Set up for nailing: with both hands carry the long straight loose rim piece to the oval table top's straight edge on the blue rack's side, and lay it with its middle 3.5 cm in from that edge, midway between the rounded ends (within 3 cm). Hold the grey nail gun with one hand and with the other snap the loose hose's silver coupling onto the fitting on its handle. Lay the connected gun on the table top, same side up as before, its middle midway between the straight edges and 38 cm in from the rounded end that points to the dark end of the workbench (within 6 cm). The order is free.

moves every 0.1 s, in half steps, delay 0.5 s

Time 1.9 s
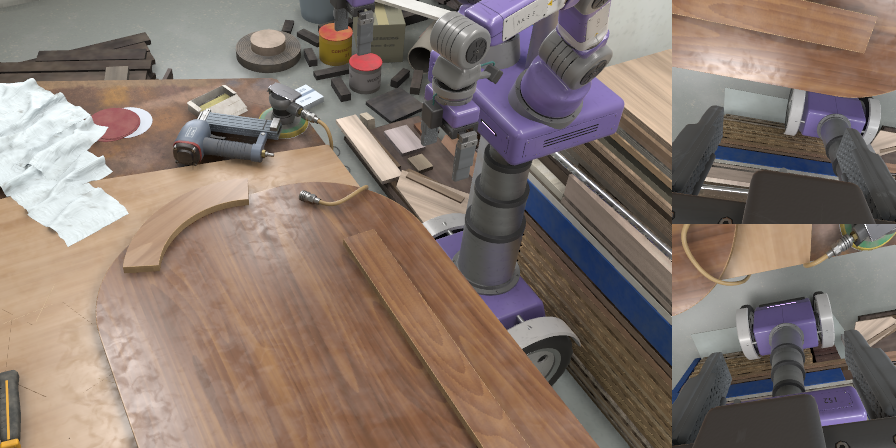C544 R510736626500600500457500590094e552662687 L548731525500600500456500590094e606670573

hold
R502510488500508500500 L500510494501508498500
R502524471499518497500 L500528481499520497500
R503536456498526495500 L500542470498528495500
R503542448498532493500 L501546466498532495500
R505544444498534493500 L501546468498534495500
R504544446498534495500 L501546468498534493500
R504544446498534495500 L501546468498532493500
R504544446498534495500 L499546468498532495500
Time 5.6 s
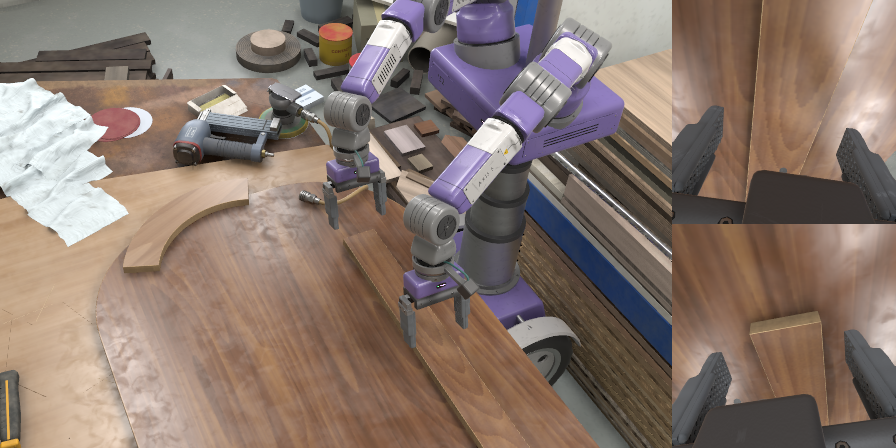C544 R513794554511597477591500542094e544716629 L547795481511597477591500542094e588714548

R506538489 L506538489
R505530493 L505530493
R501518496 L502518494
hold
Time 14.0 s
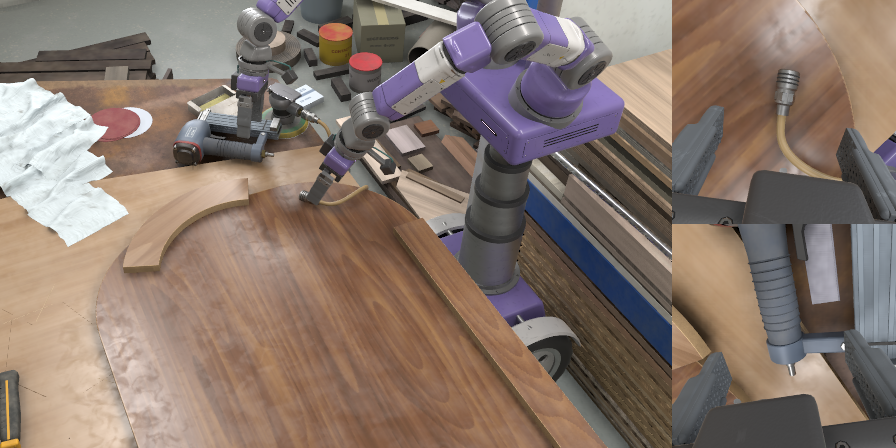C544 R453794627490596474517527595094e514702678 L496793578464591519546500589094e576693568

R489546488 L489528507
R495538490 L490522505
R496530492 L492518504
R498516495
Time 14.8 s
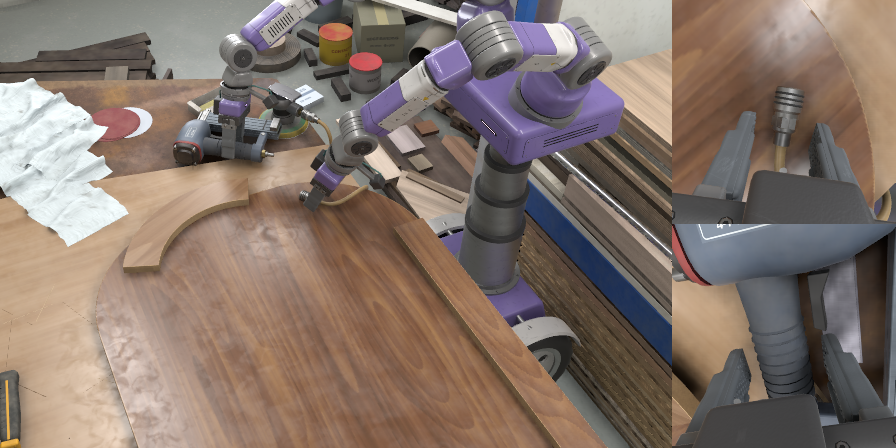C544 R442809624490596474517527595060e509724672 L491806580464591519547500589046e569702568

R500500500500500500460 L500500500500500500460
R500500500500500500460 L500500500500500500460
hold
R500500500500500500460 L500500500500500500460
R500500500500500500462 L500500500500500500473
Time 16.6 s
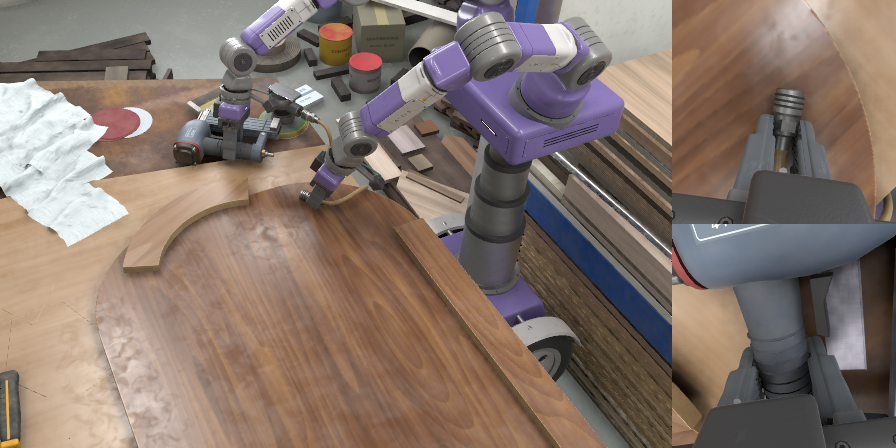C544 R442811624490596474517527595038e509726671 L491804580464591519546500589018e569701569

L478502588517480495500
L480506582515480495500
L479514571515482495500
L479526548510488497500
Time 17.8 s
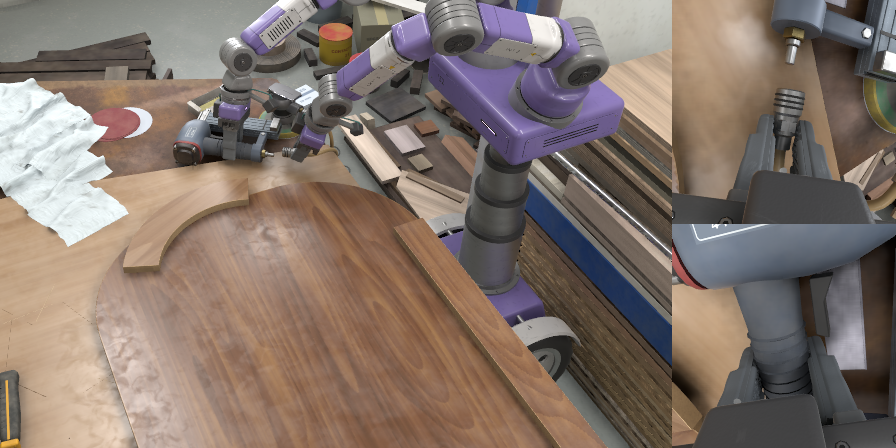C544 R442811624490596474517527595038e509725671 L480806618464589529516476596018e555703589

hold
hold
hold
hold
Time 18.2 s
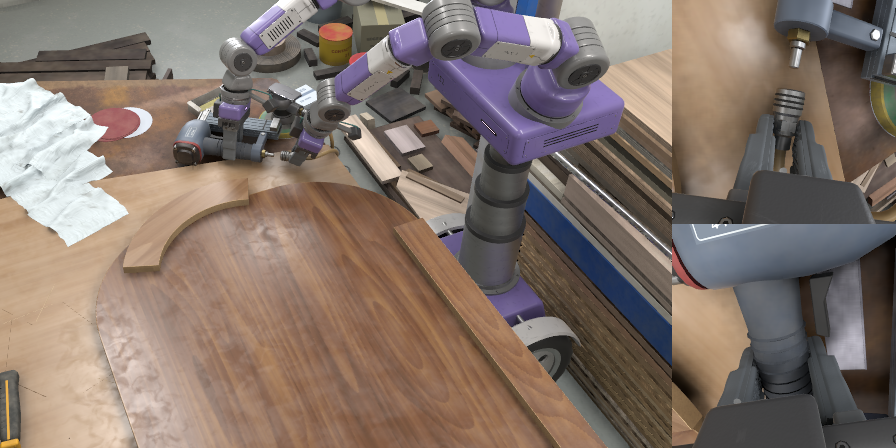C544 R442811624490596474517527595038e509726671 L480808618464589529516476596018e554705589

hold
hold
hold
hold
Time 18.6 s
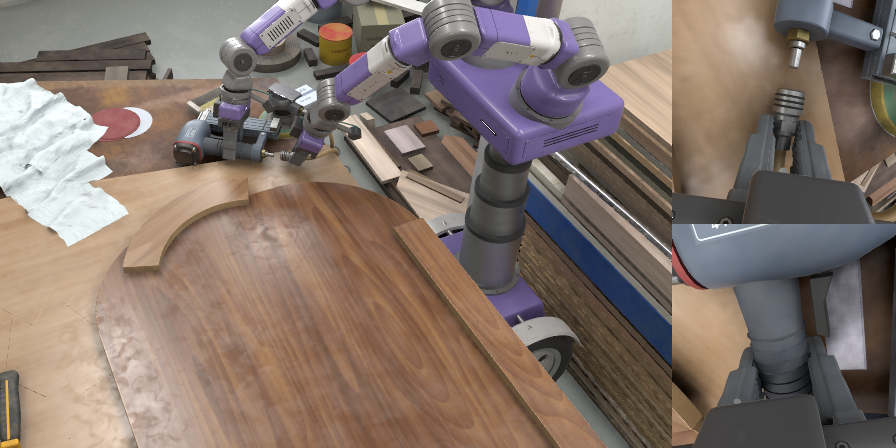C544 R442811624490596474517527595038e509726671 L480808618464589529516476596018e554705589

hold
hold
hold
hold
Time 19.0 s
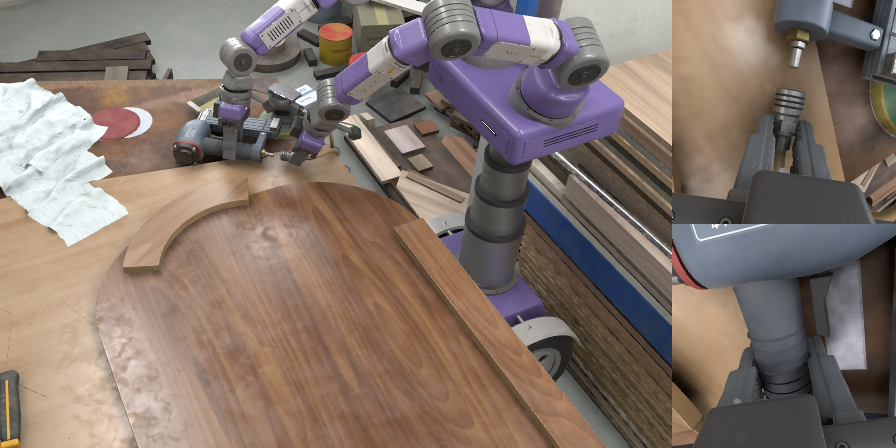C544 R442811624490596474517527595038e509726671 L480808618464589529516476596018e554705589

L494500498500502500500
L490500499
L483500500500502500500
L480500503
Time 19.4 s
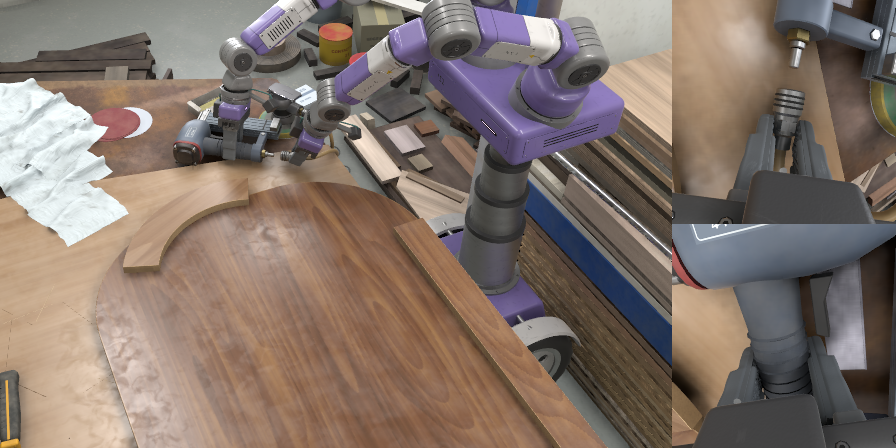C544 R442811624490596474517527595038e509726671 L480808618464589529516476596018e554705589

L479500505
L479500505
L480500503
R501500498 L482500502
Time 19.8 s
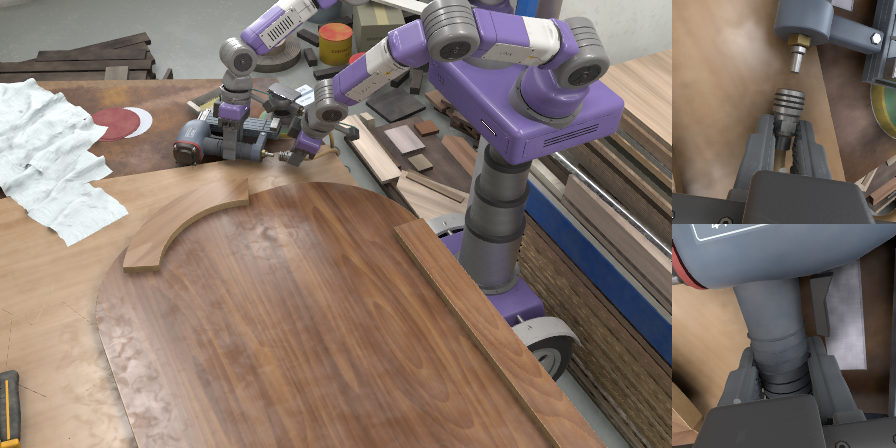C544 R442811624490596474517527595038e509726671 L479808618465589529517476595018e554706589

R504500499 L485500501
R507500498 L487500502
R510500497 L485498501
R512500496 L480496502
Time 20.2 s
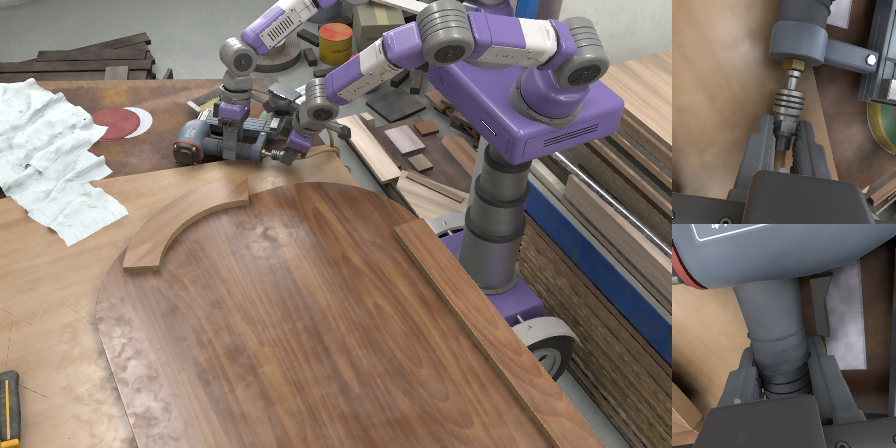C544 R442811624490596474517527595038e509726671 L473808619465589529518476595018e552709591

R514500496 L478496503
R517500495 L478496503
L478496503
hold
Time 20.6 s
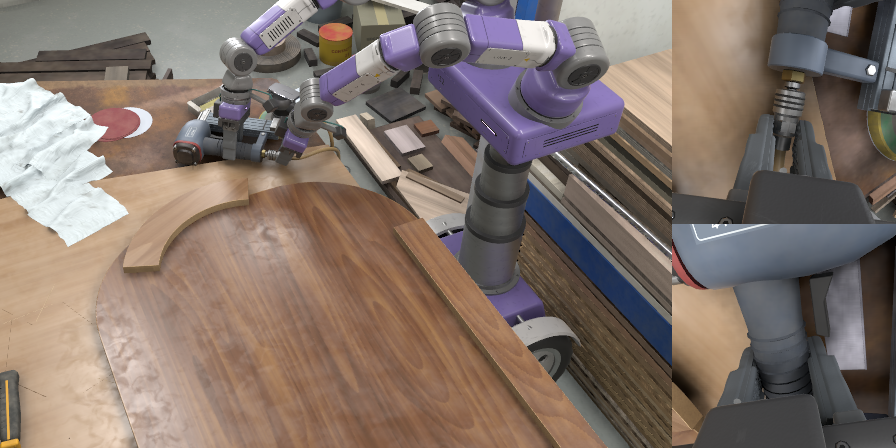C544 R442811624490596474517527595038e509725672 L472809619466589529518475595018e551711592

hold
hold
R514500496 L484498503
R508500496 L489498502
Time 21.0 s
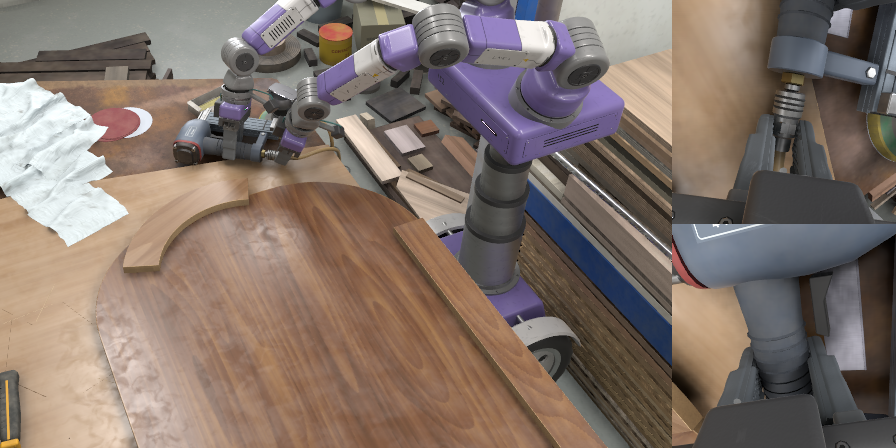C544 R442811624488596474518528594038e509724672 L471809620468590529518475595018e550712593

R503500497 L496496501
R499500497 L503496499
hold
L504500499
hold
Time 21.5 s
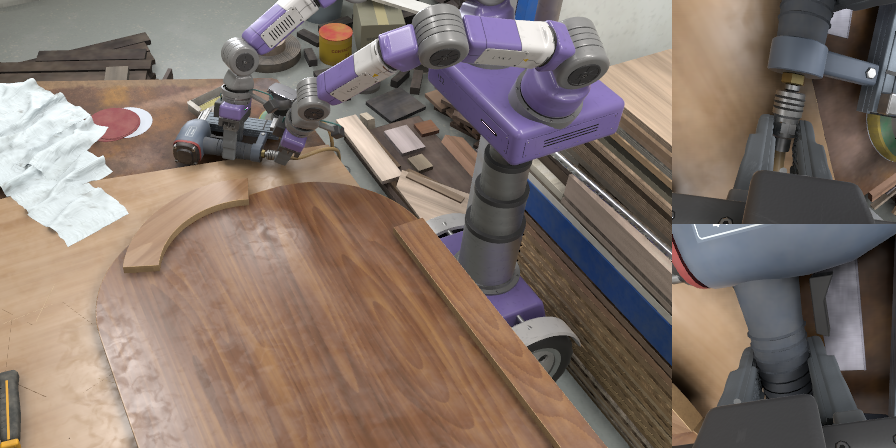C544 R442811624488596474518528594038e509724672 L471809620468590529518475595018e550712593

hold
hold
R499498497 L505496498
R502480494498496499500 L503480497
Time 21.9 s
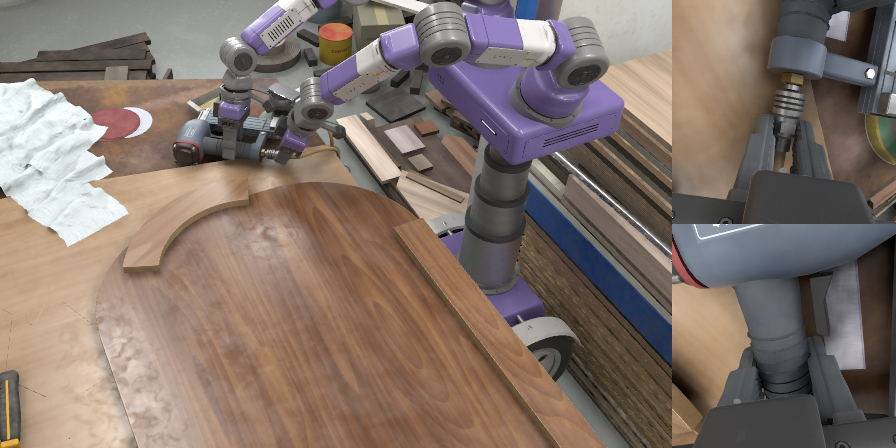C544 R442811624489596475518527595038e509725671 L471808620465589529518476595018e551711592

R506460494 L501460496
R507436492 L501440496499498502500
R509426493501496504500 L504434495
R509432493 L504442495
R506448494501496503500 L501456496501498503500
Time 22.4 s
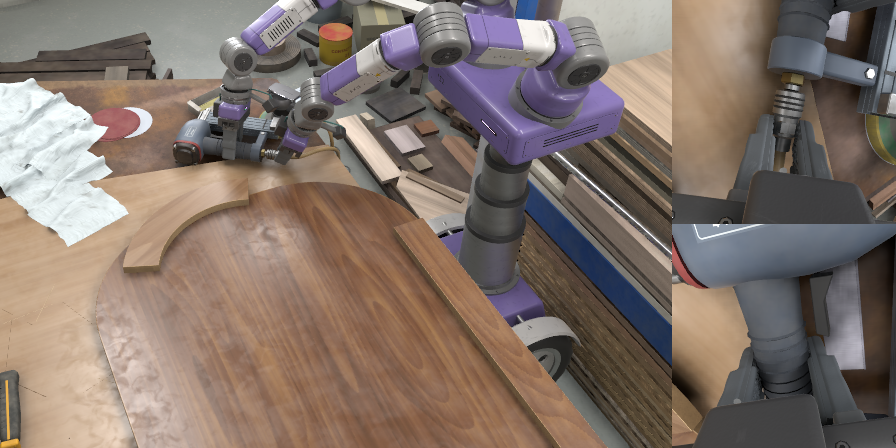C544 R442811624490596475518527595038e509725671 L471808620465589529518476595018e551711592

R504466495 L499476497
L498490499
hold
hold
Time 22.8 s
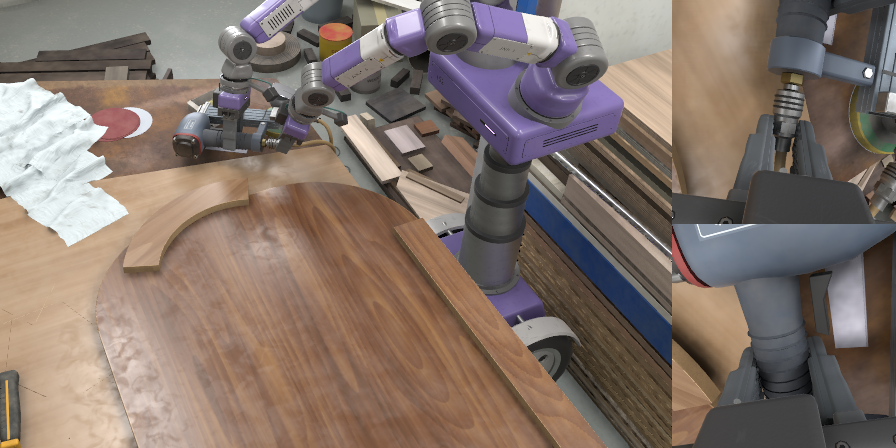C544 R443803623491596473517528594038e510718672 L472799619465590528516476596018e554703592

hold
hold
hold
hold
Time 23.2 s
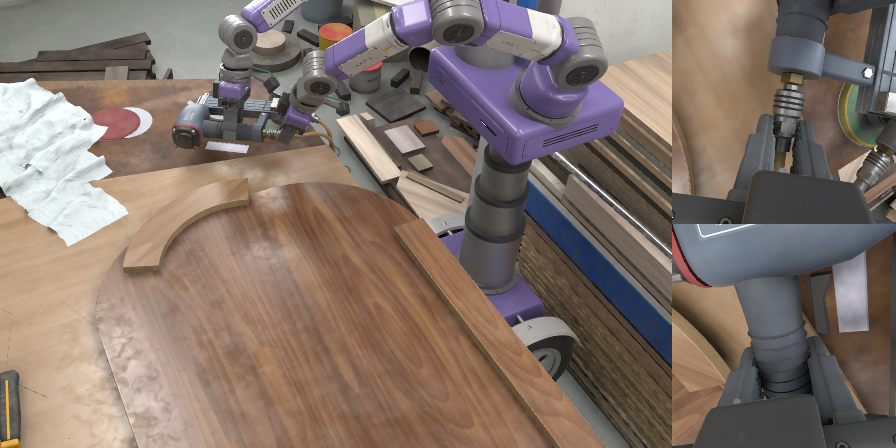C544 R444796622491596473516528595038e511715672 L473792618465589528515476596018e556699592

R519484481501492503500 L515494486499496504500
R537480462501486504500 L533492471499490504500
R553476445500482506500 L550488460499486504500
R563474435500480506500 L559488453499482504500
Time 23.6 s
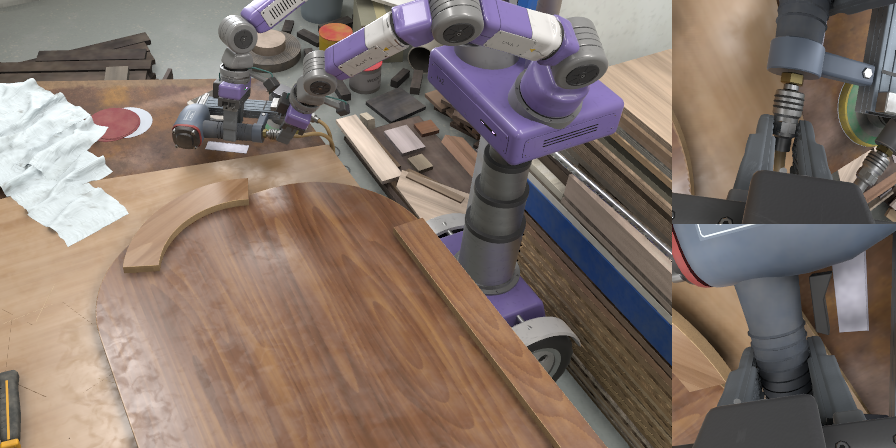C544 R444796622491596473516528595038e511715672 L473792618465589528515476596018e556699592

R567476430499478504500 L562490450499480504500
R567478430499476504500 L562492450499480504500
R570482429499476504500 L562498450497480503500
R570486429498478506500 L563502448497482503500
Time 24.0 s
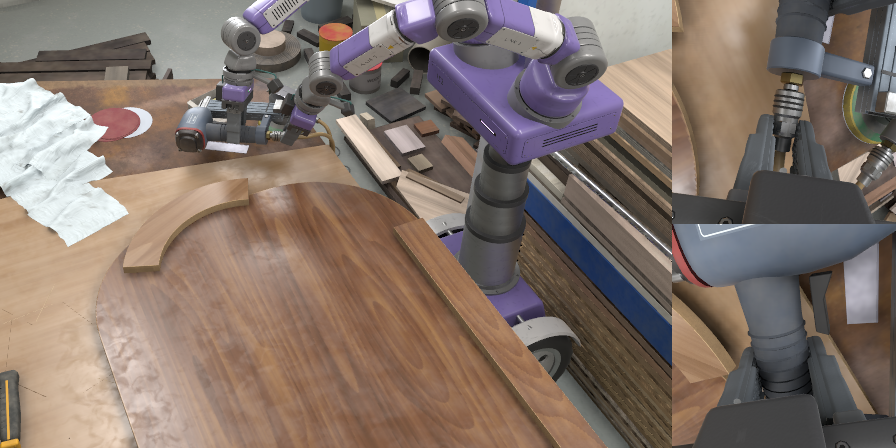C544 R447795618492596472513529595038e512712671 L476792616463589526512477597018e559695591

R570488429498478506500 L561504447497482503500
R568488428498476506500 L558504448497480503500
R567490430499476504500 L558506448499480504500
R569492431499478504500 L558506448499482504500
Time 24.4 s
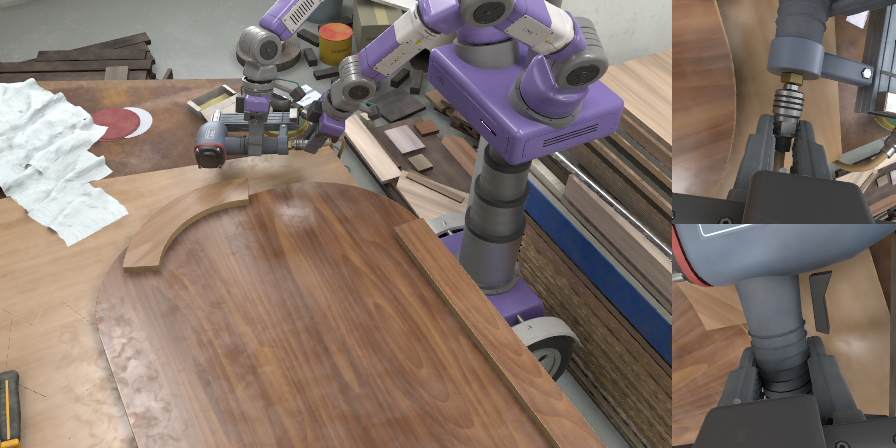C544 R460793604494595470499530595038e516707666 L489790606458589519498478598018e568685587

R567492430498478506500 L557508446497482503500
R567494430498476506500 L555512447497480503500
R563498435498478506500 L551516450497482503500
R559502440497480503500 L546518453497484503500
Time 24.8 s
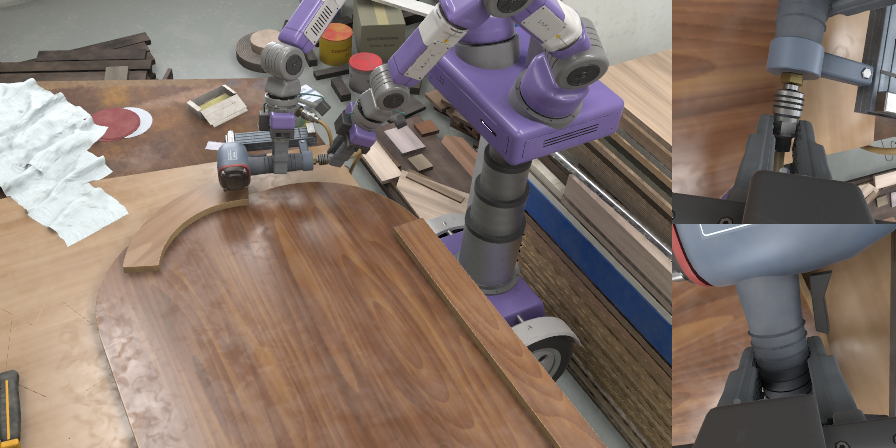C544 R474793588496594467484532593038e520705659 L503790595454588511484480597018e575679585

R550506448497482503500 L540520459497486503500
R542510458499484504500 L531524466497488501500
R528518474499488504500 L521532478499492502500
R518522485 L512538485499496502500
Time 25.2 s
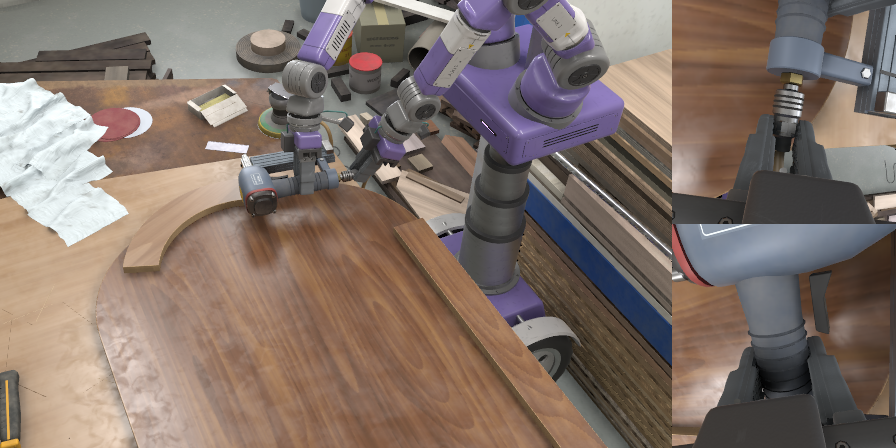C544 R487794573499594466470532590038e525707650 L515792584451587503471481594018e581676582

R511520493 L505534491
R506512496 L500524494
R504500499499496502500 L499514496
R506498502
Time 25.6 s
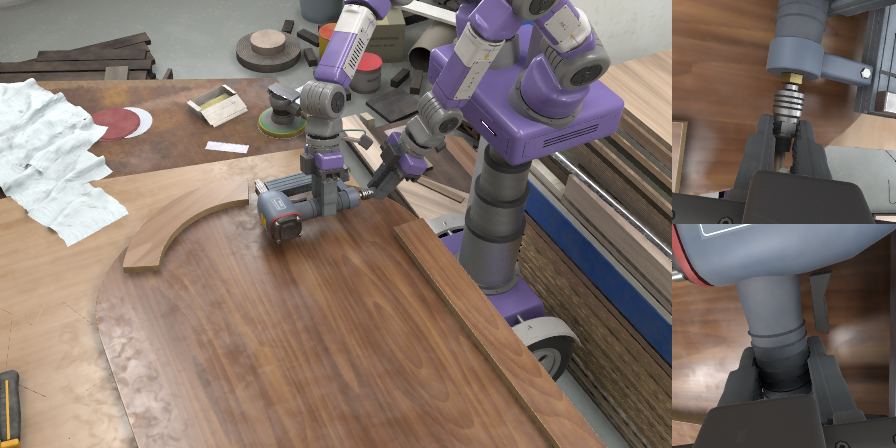C544 R497798562502593464459533585038e529712643 L524797575450587496460482590018e583677578

hold
L499500497500498500500
hold
hold
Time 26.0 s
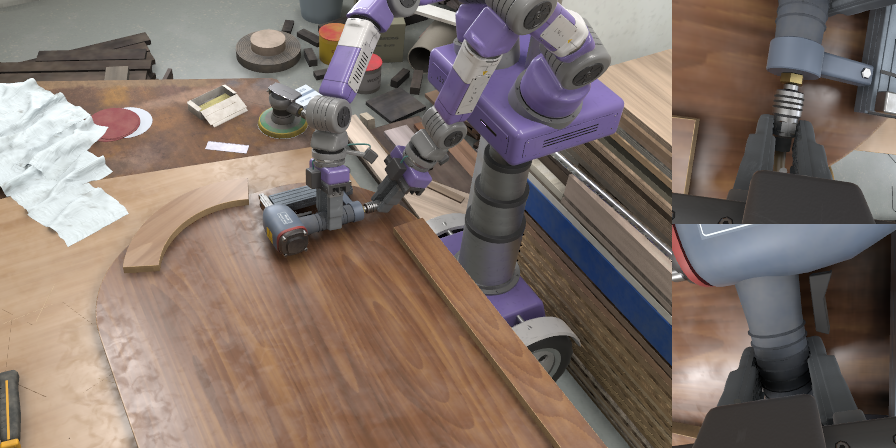C544 R499804559501593464457533584038e530716640 L525803573450586494459482589018e580682574

hold
R504496499501498498520 L499502497500500500522
hold
hold
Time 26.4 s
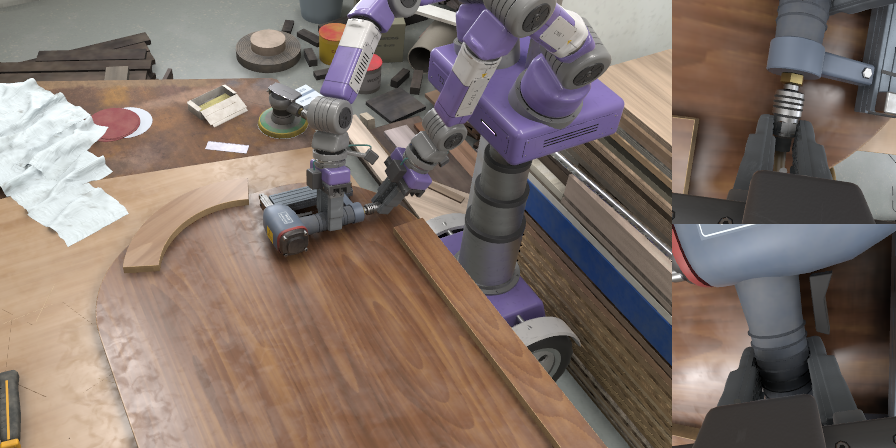C544 R499804559501593464456533584038e530716640 L526804573450586495459482589018e580683574

hold
R504496501500498500500
hold
hold
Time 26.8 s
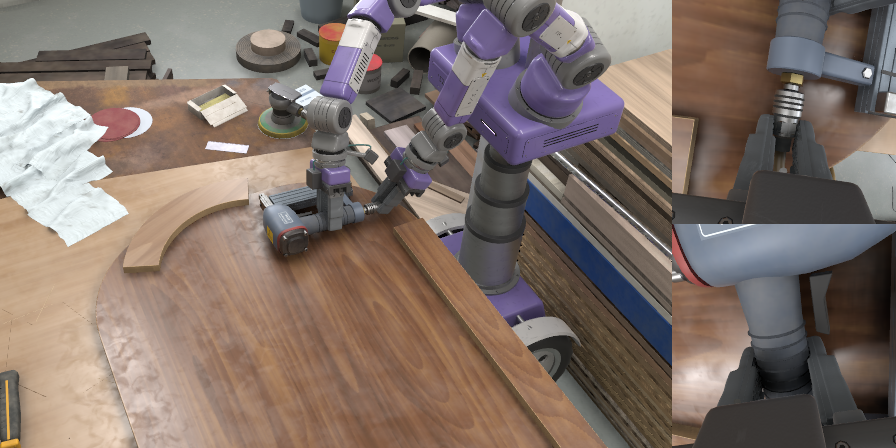C544 R499804559501593464456533584038e530716640 L526804573450586495459482589018e580683574

hold
hold
hold
R499478508 L508486501500500500518
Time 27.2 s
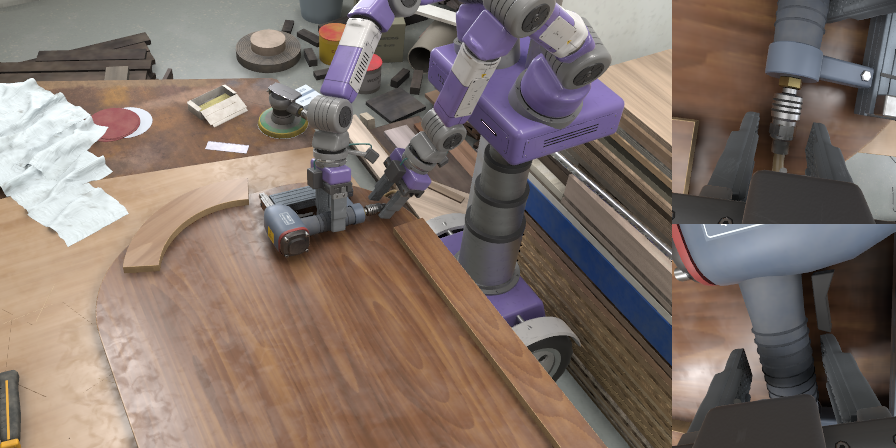C544 R500804559502593464456533583058e530716640 L525804573450586494459482589040e580683574

R498454518 L516472502
R498432529e490444535 L522460504
R497424539e494436542 L523454502
R493428557506498500500e499432546 L503450492501500496500
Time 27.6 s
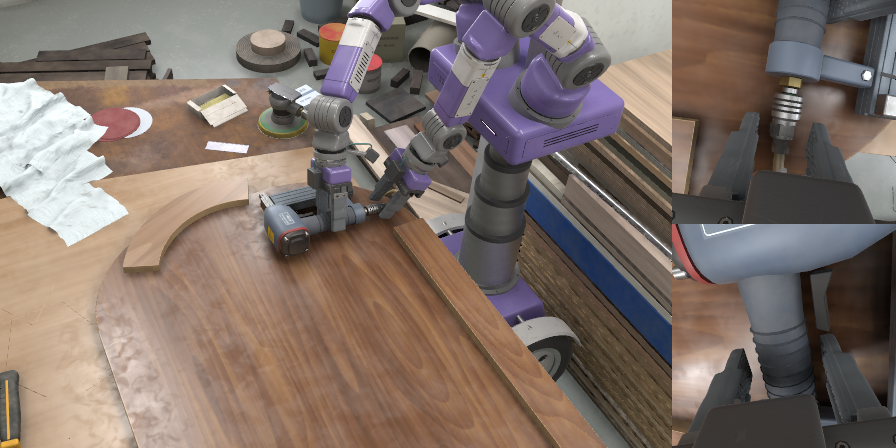C544 R500804560502593464456533583058e530716640 L525804573450586494459482589040e580683574

R491444575513498500500 L481456483505502493500
R487462591516496502500 L458468475507502492500
R486480599518496502500 L446482468508502490500
R486486601519496500500 L441490469508502490500
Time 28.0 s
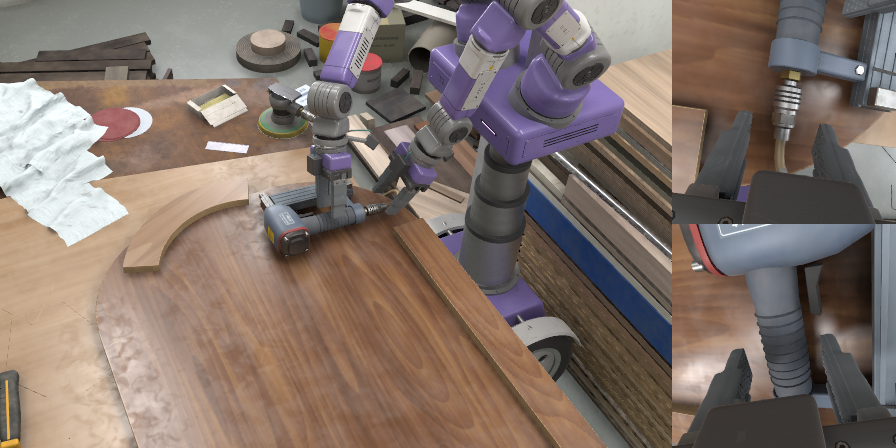C544 R500795563502593464456533583058e529708645 L528799573450586494459482589058e585678575

R483486602519496500500 L444492472505502491500
R483486602521496501500 L449494476505500493500
R485486603520496503500 L455496478504500495500
R486486599518496502500 L461502478
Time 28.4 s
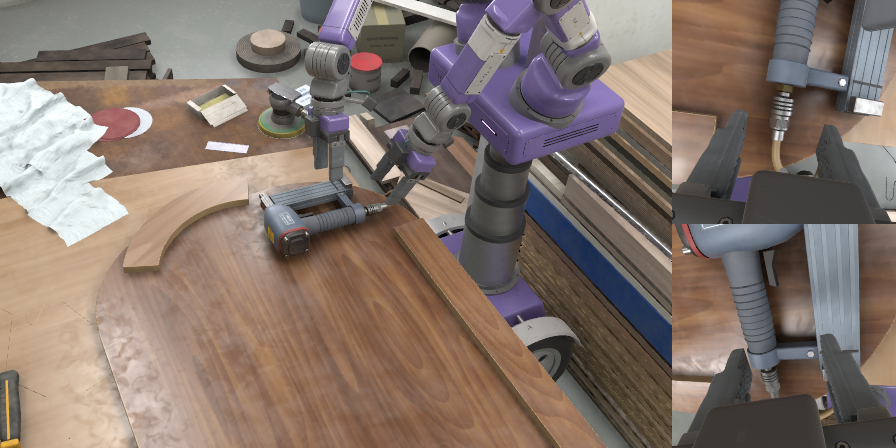C544 R498782579501596471454526585058e529694655 L525790570453588497459481589058e591673577

R486486593518498502500 L468506482
R487488578516498502500 L473506486
R492492559511498500500 L480504491
R495496532506498500500 L489504494
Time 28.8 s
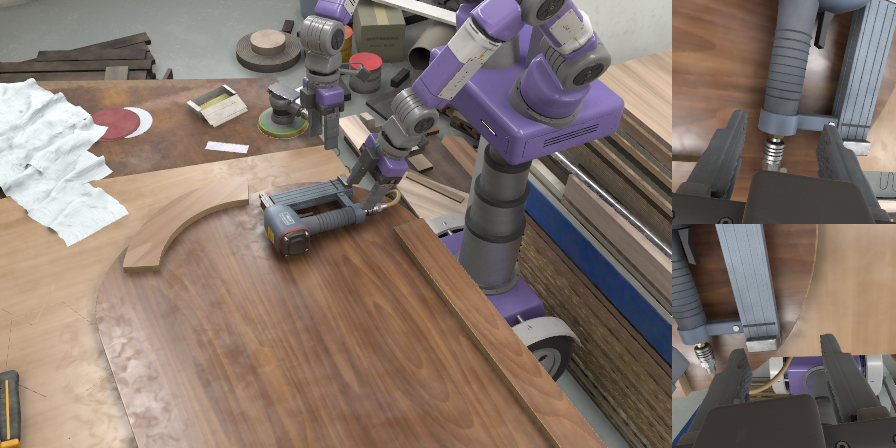C544 R495779601501599485451514586058e530685665 L513788564459591502458480589058e585678575

hold
hold
hold
hold
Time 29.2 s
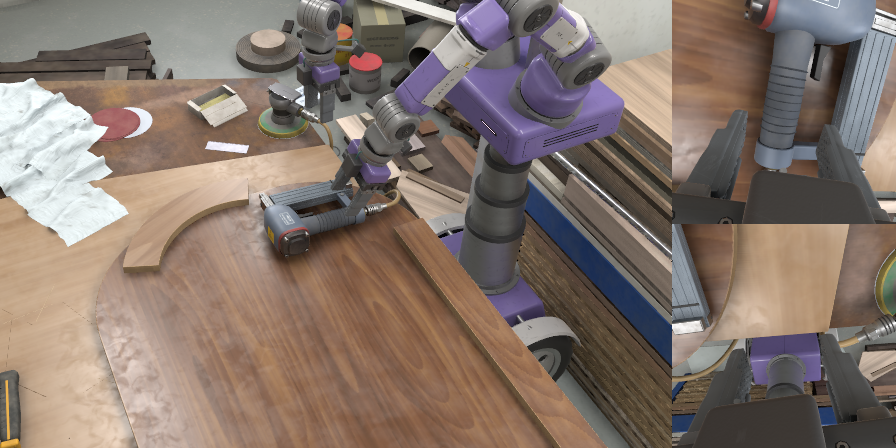C544 R492776621500600497449502586058e532679673 L506789560461592503458479588058e581683573

R500500500
L496508501
L487524500
L481538500
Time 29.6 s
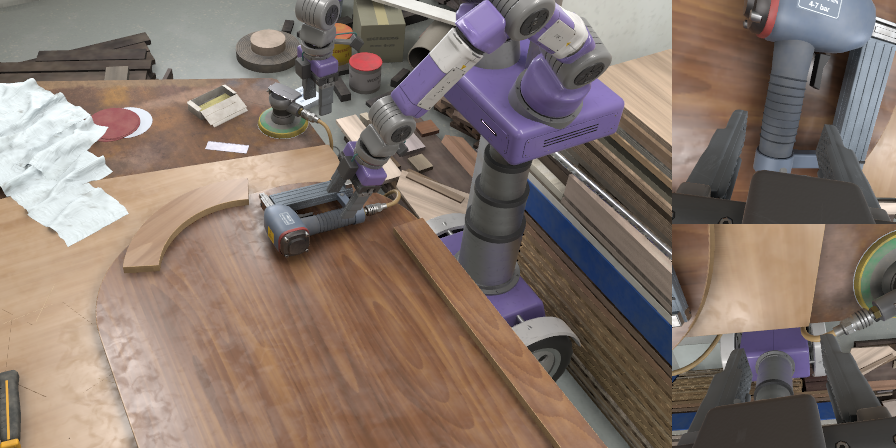C544 R492776625500600500448500586058e532678675 L504789560460592503458479588058e580684573

L481544500
L483544500
L483538500
L487530502
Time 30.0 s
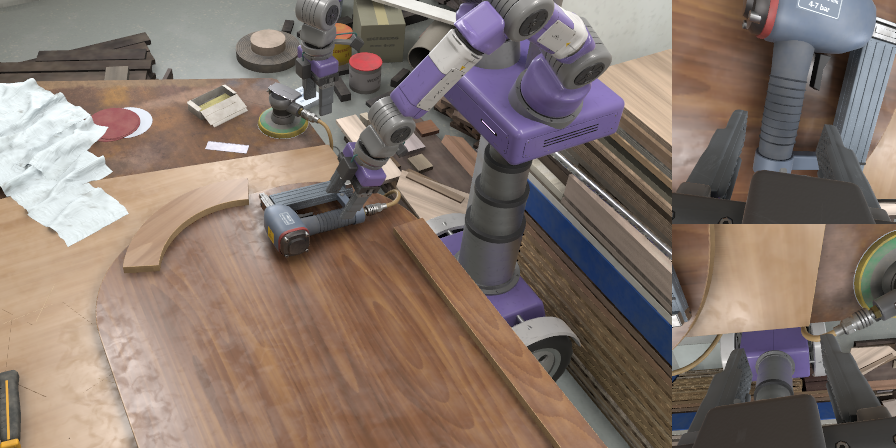C544 R492776625500600500449500586058e532678675 L504790560460592503458479588058e579684573

L489522500
L494516500
hold
hold
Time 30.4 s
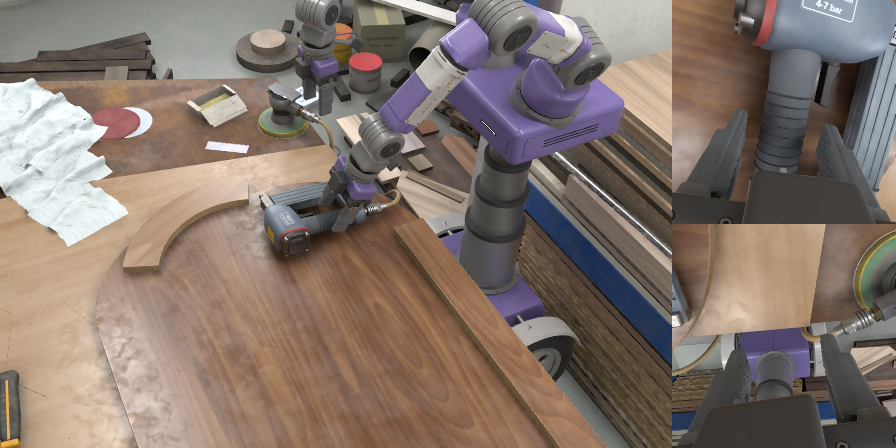C544 R492776625500600500449500586058e532678675 L500800560460592503458479588058e574691572

hold
L500500500500500500460
L500500500500500500460
L500500500500500500460
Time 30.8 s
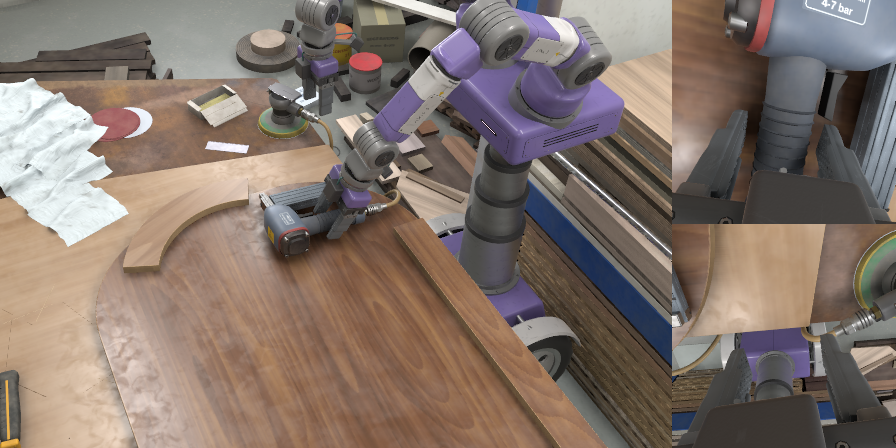C544 R492776625500600500449500586058e532678675 L498804560460592503458479588058e570695571

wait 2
L500500500500500500460
L500500500500500500490
L500500500500500500490
L500500500500500500490
hold
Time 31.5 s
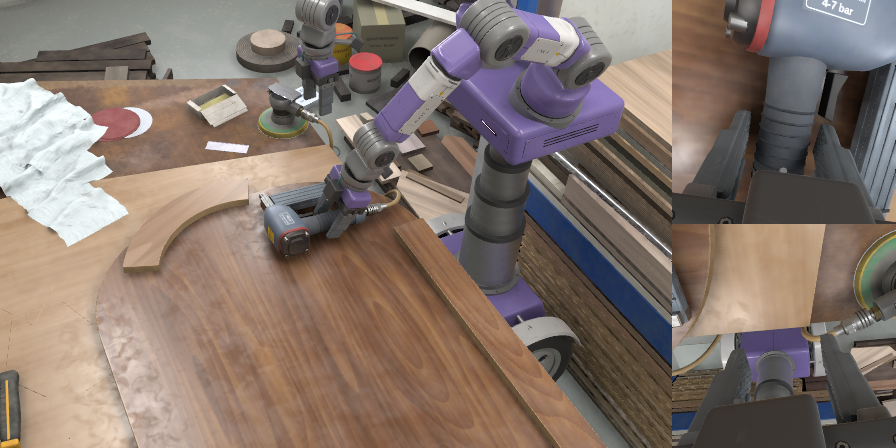C544 R492776625500600500449500586058e532678675 L498804560460592503458479588053e570695571

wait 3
L500480489500496500500
L500462475500492500500
L494458445499482502500
L496470420501472504500
L498482408500466506500
L499488406501468504500
L498490408499468504500
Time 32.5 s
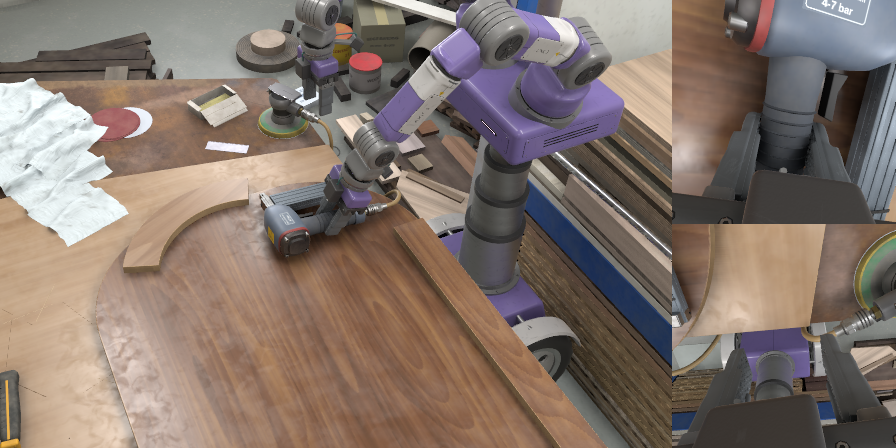C544 R492776625500600500449500586058e532678675 L498804559461592502457480588038e571695572

L500484409499468504500
L502484410498470506500
L500488409498470506500
L501492413499470504500
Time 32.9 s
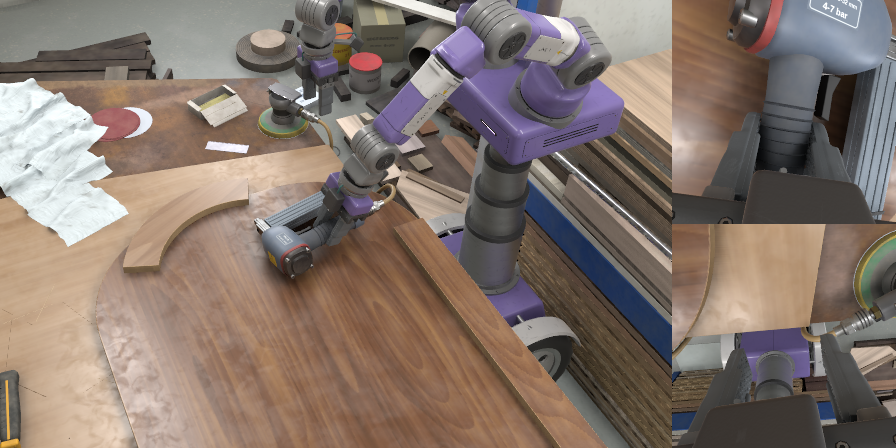C544 R492776625500600500449500586058e532678675 L498799544462592495442480579038e571695570

L499492417499472504500
L499494425499474504500
L500498434496476505500
L500504447493482508500
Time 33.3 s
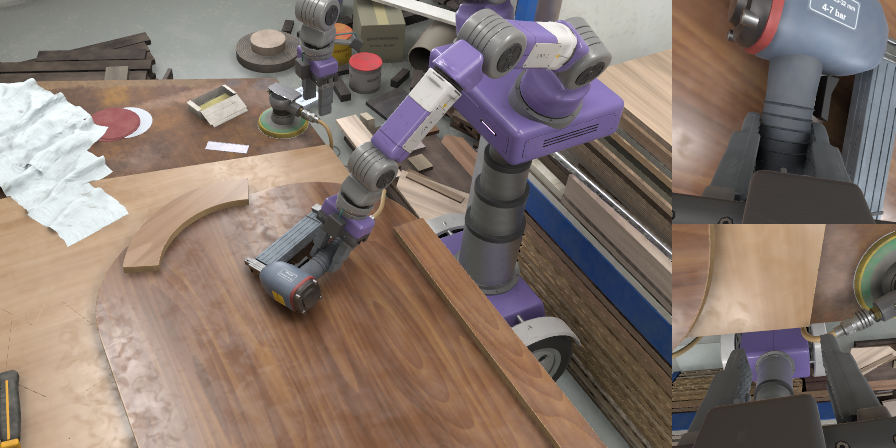C544 R492776625500600500449500586058e532678675 L497798524464592486425480563038e570701568

L499512460489488513500
L500514477488492515500
L500514489490496511500
L501506498494498506500
